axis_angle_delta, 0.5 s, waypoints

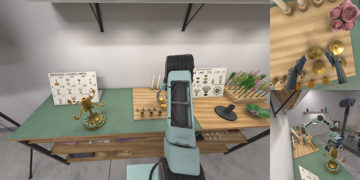R 603 -158 66, 1 0 -100, 0 -100 0, 80. Base. Camera 5 131 677, 77 -3 -64, -4 -100 0

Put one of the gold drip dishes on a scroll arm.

position: 0.2 0.2 -2.8
base: -0.1 0.0 0.0
